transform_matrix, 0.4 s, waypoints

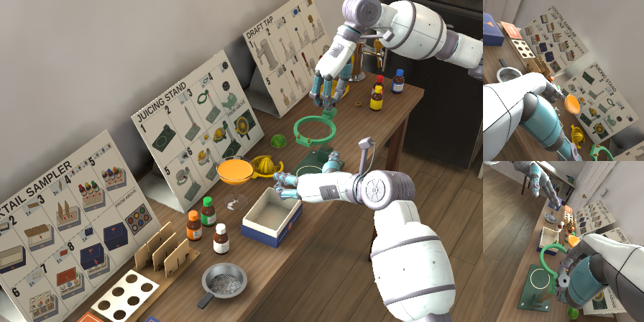R 657 -298 229, -1 0 -100, 50 86 -1, 24, tips 21 34 153, 34 78 154, 9 80 154. L 643 24 240, 41 -84 -35, -80 -52 31, 119, tips 21 14 152, 30 -130 154, 6 -130 154. Base. Camera 423 1129 1163, 26 -74 -63, -95 -33 0
right matrix: -0.863 0.504 -0.009 0.657 0.505 0.863 -0.001 -0.298 0.008 -0.005 -1.000 0.229; gripper: 0.024; thumb: 0.021 0.034 0.153; index: 0.034 0.078 0.154; middle: 0.009 0.080 0.154
left matrix: 0.442 -0.795 0.415 0.643 -0.152 -0.522 -0.839 0.024 0.884 0.308 -0.351 0.240; gripper: 0.119; thumb: 0.021 0.014 0.152; index: 0.030 -0.130 0.154; middle: 0.006 -0.130 0.154
base: 0.000 0.000 0.000

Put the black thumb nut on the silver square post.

right matrix: -0.859 0.513 0.000 0.657 0.513 0.859 0.002 -0.298 0.001 0.001 -1.000 0.223; gripper: 0.010; thumb: 0.022 0.042 0.151; index: 0.034 0.077 0.155; middle: 0.009 0.076 0.152
left matrix: 0.442 -0.796 0.415 0.643 -0.152 -0.522 -0.839 0.024 0.884 0.308 -0.351 0.240; thumb: 0.021 0.013 0.152
